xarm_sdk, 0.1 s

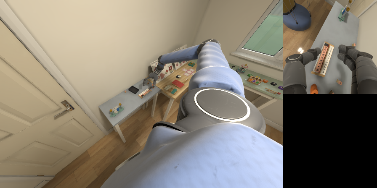R 652 -663 148, 9 65 -76, 90 27 34, 52, tips 0 -38 177, 15 36 178, -15 36 178. Base. Head -43 49. Camera 112 -65 936, 48 -45 -76, -68 -73 0
arm.set_servo_cartesian([651.6, -662.8, 147.8, 156.0, -34.0, 120.5])
arm.set_gripper_position(290)
arm.move_thumb(0.0, -38.4, 176.8)
arm.move_index(15.2, 35.9, 178.0)
arm.move_middle(-15.2, 36.2, 178.3)
base.move(0.0, 0.0, 0.0)
head.move(-43.2, 48.8)

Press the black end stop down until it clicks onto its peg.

arm.set_servo_cartesian([643.6, -683.8, 157.7, 154.4, -36.8, 121.4])
arm.set_gripper_position(333)
arm.move_thumb(0.0, -41.9, 176.8)
arm.move_index(15.2, 40.7, 178.0)
arm.move_middle(-15.2, 41.0, 178.3)
base.move(0.1, -0.1, 0.0)
head.move(-43.1, 48.8)
